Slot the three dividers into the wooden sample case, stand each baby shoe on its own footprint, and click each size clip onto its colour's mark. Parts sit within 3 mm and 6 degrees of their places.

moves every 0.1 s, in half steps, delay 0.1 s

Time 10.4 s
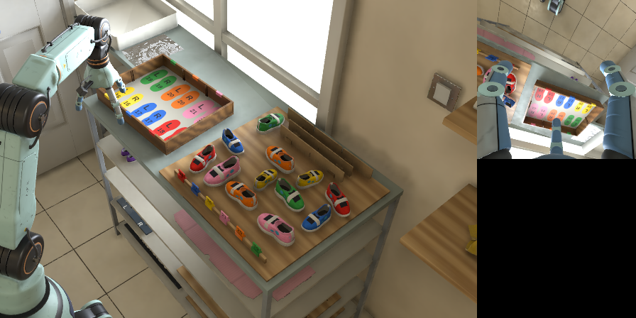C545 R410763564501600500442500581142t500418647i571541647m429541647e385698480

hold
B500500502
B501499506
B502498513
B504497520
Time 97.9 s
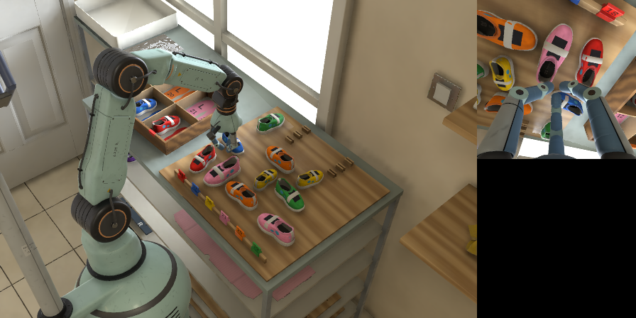C545 R496805563500600500449500586012t500486647i512507647m488507647e434701519

R494546490
R497546496
R498538499
R498530499
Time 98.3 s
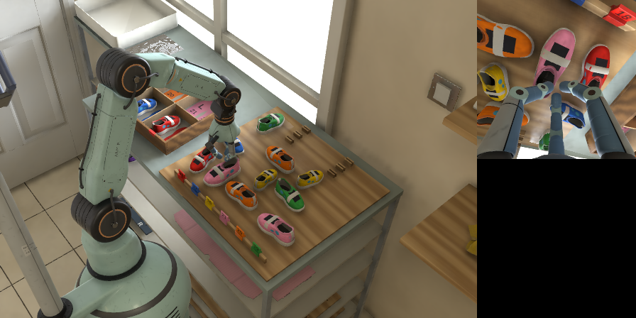C545 R495814562500600500448500586012t500486647i512507647m488507647e435703521

R500518500
R500508500
hold
Rt500499500
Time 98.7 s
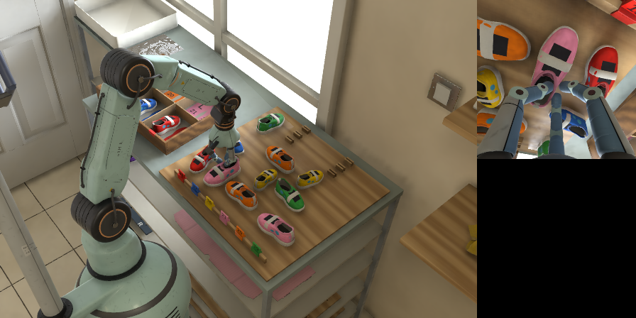C545 R495818562500600500448500586012t500486647i512507647m488507647e437704522

hold
Rt500505500i495497500m505498500
hold
Rt500503500m505497500
Rt500499499i494497499m505496499
Rt500503499i497498499m502498499
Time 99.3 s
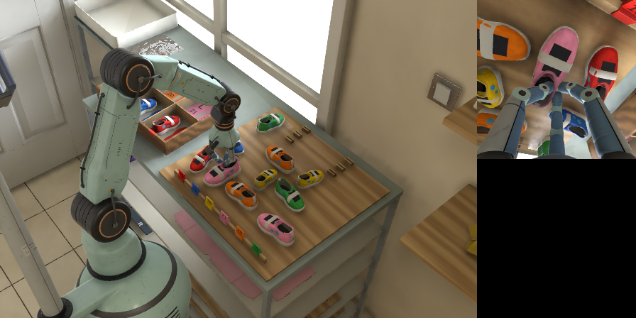C545 R495818562500600500448500586007t500488648i509506648m491506648e437704522

Rt500507497i493496496m506496496
Rt500512495i490494493m510494493
Rt500513494i488492491m512492491
hold
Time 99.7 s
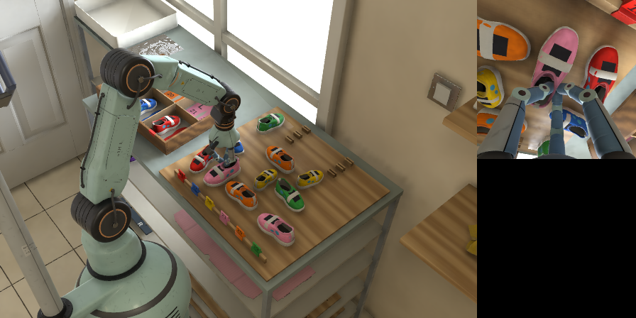C545 R495818562500600500448500586002t500489647i506505647m494505646e437704522

R500488500
R500474500m510492493
R500454500
R499442502
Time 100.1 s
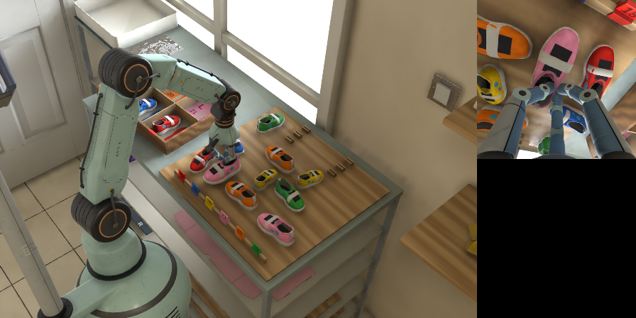C545 R495815562500600500448500586002t500489647i506505646m494505646e436703521

R500448500
R500462500
R500482500
hold
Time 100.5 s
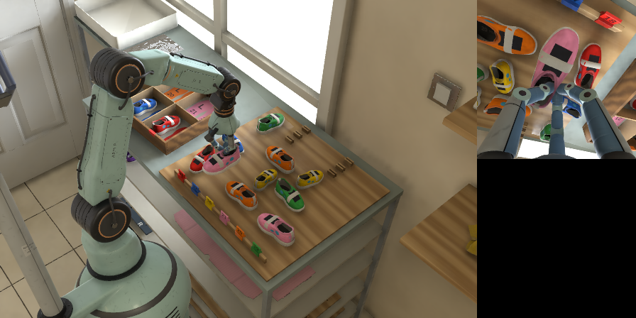C545 R494805562500600500448500586002t500489647i506505646m494505646e432701518

hold
R497486510500510500500
R493474519500524500500
R486482533499544502500
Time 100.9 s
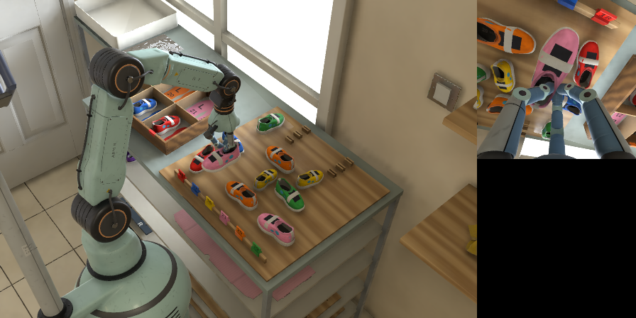C545 R494802563500600500453500588002t500489647i506505646m494505646e432700518

R482496547499560502500
R477500560499574502500
R475500566501582503500
R474500567502588501500
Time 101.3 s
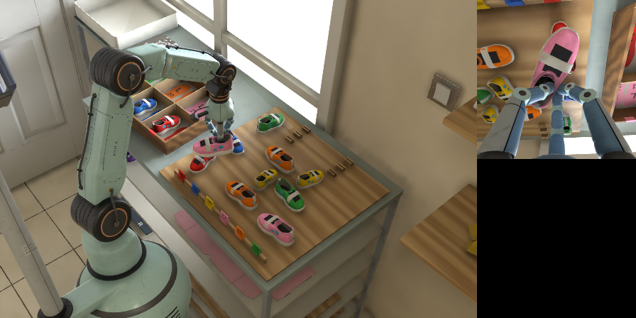C545 R490801574499600500499500600002t500489647i506505646m494505646e431702521

R476500568500588500500
R474500567500588500500
R473500569502588501500
R473500569502588501500
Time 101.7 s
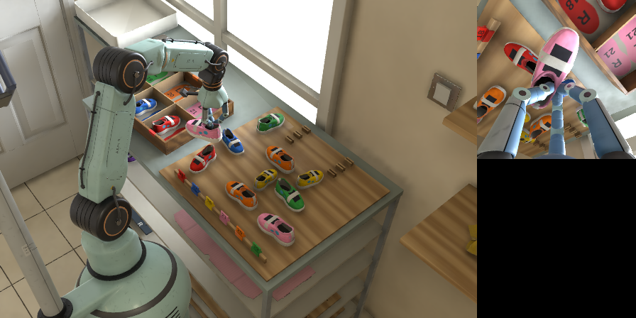C545 R484801589499600500562500579002t500489647i506505646m494505646e432706527

R474500567501588503500
R475500570501590503500
R476500568500588500500
R474500567500588500500
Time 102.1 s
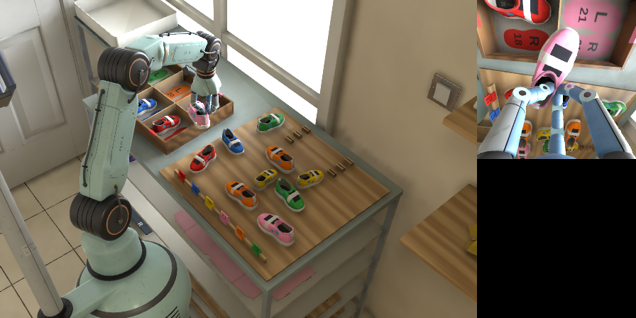C545 R479801603499600501595501532002t500489647i506505646m494505646e432711535

R473500569500588500500
R473500569500588500500
R475500566500584500500
R478500558502576501500
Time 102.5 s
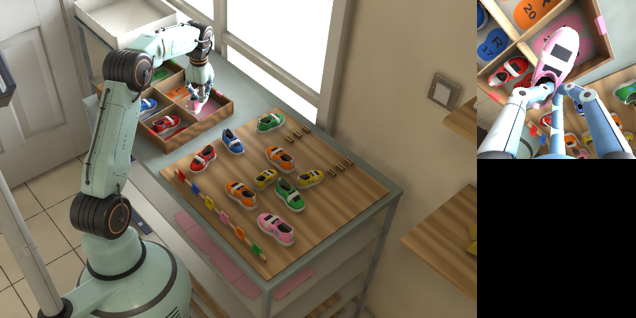C545 R473801620500600501591500459002t500489647i506505646m494505646e433718543

R481502549503564499500
R487508536501546498500
R491512522500530500500
R495510511502516501500
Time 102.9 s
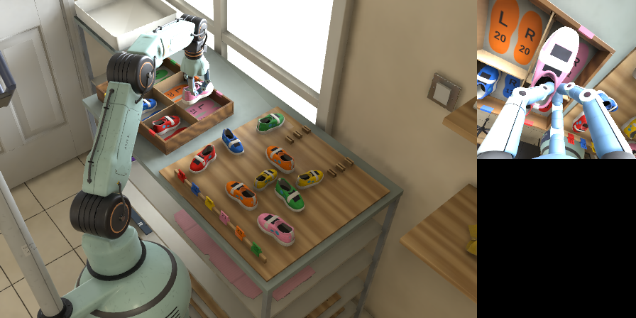C545 R469802629501600501566500425002t500489647i506505646m494505646e433725550

R497504505502506501500
R499502502
hold
hold
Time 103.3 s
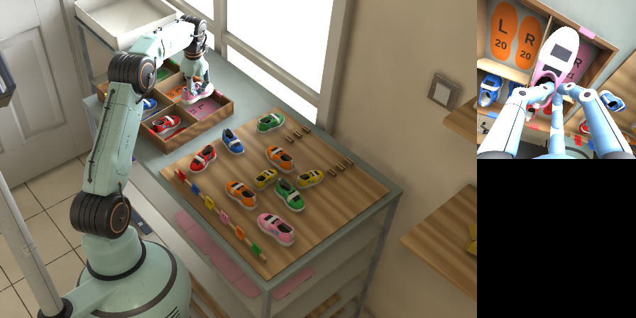C545 R469803631501600502562501422002t500489647i506505646m494505646e433727551

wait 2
R501506498499502497500
R500516496500502496500
R499534497499500497500
R499550497
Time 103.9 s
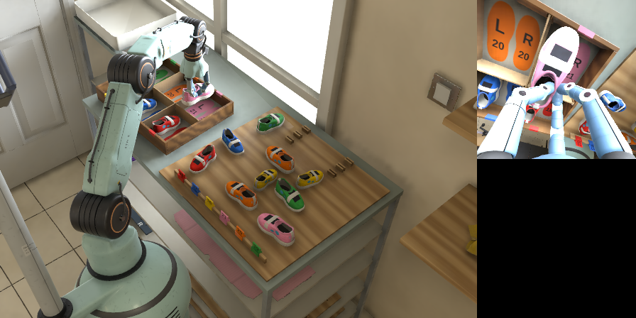C545 R469805630502600501561500421002t500489647i506505646m494505646e433726551

R500554500
R500546500
R498530499501500498500
R498518499
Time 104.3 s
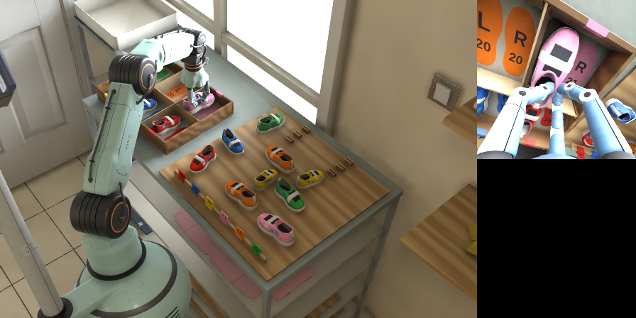C545 R469816630502600501562499421002t500489647i506505646m494505646e433729553

R500508500
R502504501
hold
hold
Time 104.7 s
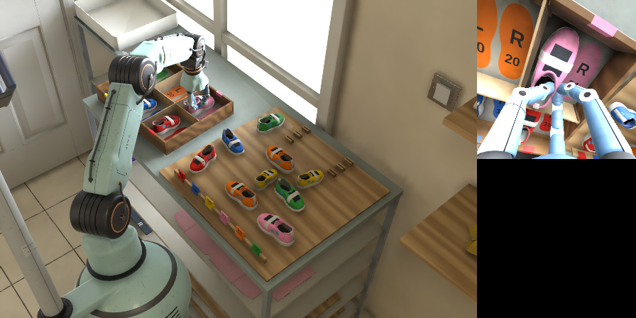C545 R469818630503600501562499421002t500489647i506505646m494505646e433730554

hold
Rt500510495i490493493m509493494
Rt500505497i496497497m503497497
Rt500499499i503501500m496500500
Rt500497500i506502501m494502501
Rm494501501
Ri506501501m495501502
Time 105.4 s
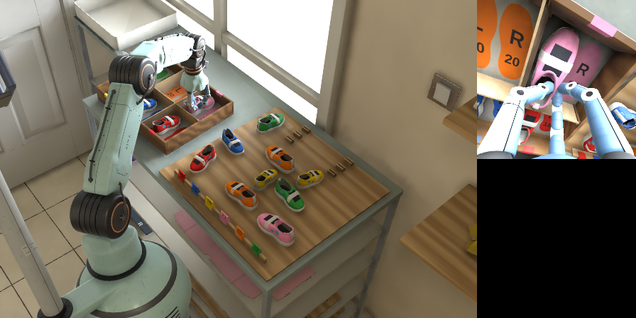C545 R469818630503600501562499421008t500486647i509507646m491506646e433730554

R500494500i502500500m497501501
R500484500m499500500
R500468500
R500450500
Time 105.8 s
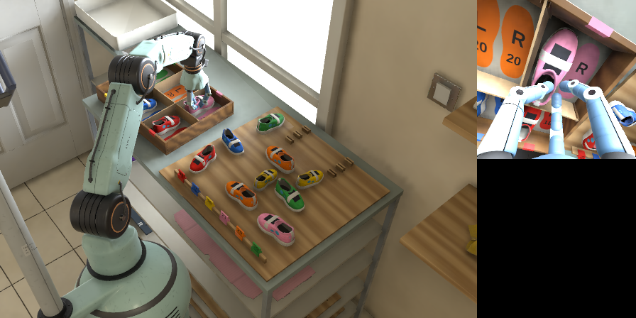C545 R469817630503600501562499421013t500486647i513507647m488507647e433729553

R507448495499496502500
R519462485499490502500
R539478470502480501500
R562490455502468501500
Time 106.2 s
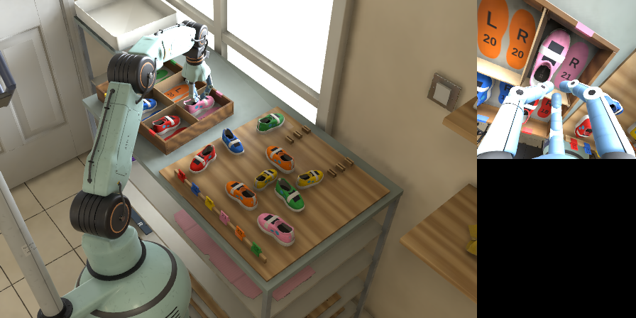C545 R472806628502600502566500425012t500486647i513507647m488507646e433726551

R581496439501460503500
R595500428503452504500
R605500422505446504500
R606500420505446503500
